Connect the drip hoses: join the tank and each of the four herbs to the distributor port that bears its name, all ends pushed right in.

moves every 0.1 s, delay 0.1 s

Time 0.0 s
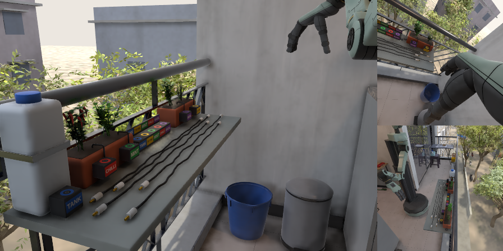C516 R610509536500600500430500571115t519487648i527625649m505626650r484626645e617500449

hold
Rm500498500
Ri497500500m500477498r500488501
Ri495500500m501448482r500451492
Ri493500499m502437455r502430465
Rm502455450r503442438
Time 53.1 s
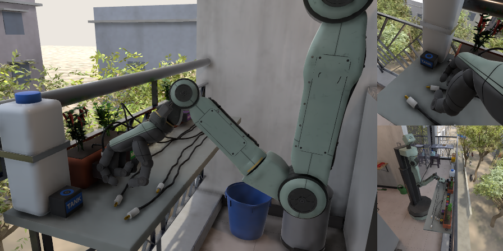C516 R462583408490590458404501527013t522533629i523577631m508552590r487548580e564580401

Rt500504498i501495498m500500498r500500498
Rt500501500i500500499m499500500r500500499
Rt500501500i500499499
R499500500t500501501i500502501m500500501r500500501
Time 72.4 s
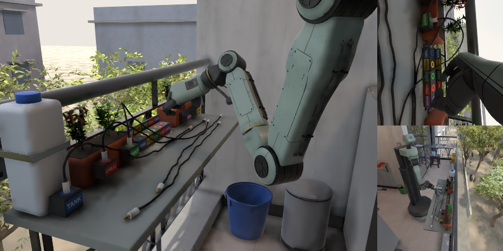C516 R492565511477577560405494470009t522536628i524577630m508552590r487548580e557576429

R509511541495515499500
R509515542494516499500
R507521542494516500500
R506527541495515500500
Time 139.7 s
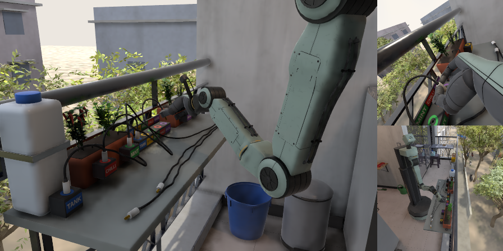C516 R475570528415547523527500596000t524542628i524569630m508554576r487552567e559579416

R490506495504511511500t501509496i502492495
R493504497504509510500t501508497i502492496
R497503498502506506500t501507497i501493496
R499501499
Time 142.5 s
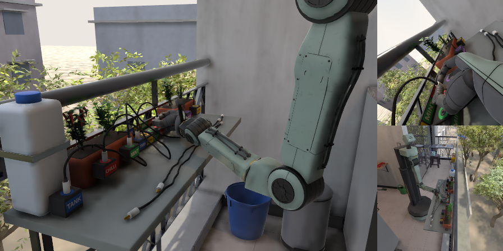C516 R470575526411519542543500590000t524543628i530568630m508554576r487552567e562580407

hold
hold
hold
R500504501
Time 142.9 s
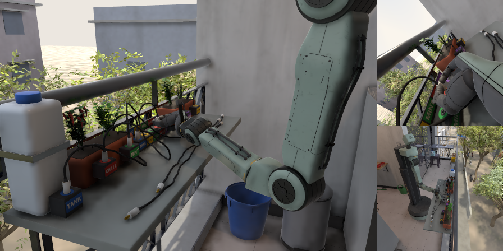C516 R470575525411519542543500590000t523543628i524569631m508554576r487552567e562580407

R499504502
R499503503
R499503503
R499503502
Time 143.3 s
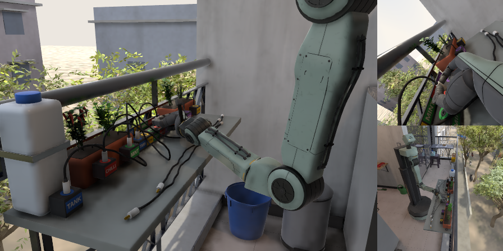C516 R470575526411519542543500590000t524543628i524569631m508554576r487552567e562580408

hold
hold
R501505500502500504500
R501508499504500508500
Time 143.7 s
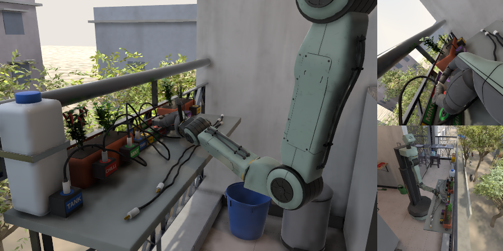C516 R470575526411519542543500590000t524543628i524569630m508554576r487552567e561580408

R500510499502498506500
R500509500500495502500
R501508501499495500500t500514493
R501509500499495499500
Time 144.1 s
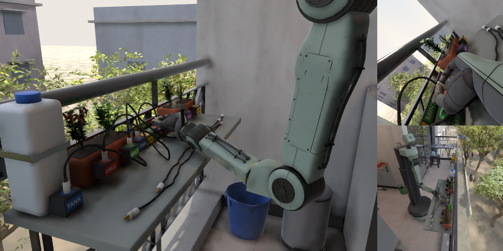C516 R470575526409510539539499592000t525543628i524569630m508554576r487552567e562580408

R501509500499495499500
R502508501499495500500
R502509501499495500500
R501509500499495499500
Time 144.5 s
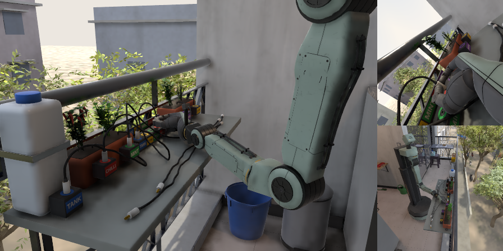C516 R470576526406510532532499595000t526543628i524569630m508554576r487552567e562580408

R501508500499495499500
R501508500499495500500
R501509500499495500500
R500508500499494500500t497515492i504484489
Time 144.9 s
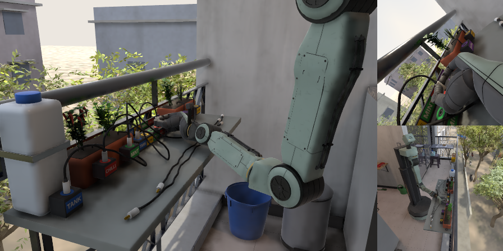C516 R470576526404510524524499597000t527543628i525568630m508554576r487552567e562580410

hold
hold
hold
hold
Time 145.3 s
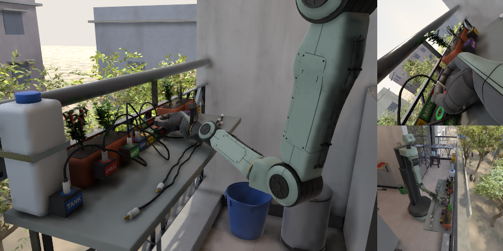C516 R470576526403510520520499598000t527543628i525568630m508554576r487552567e562580410

R500508499500499499500
R501508498503499496500
R502508498505500494500
R502510499503502495500
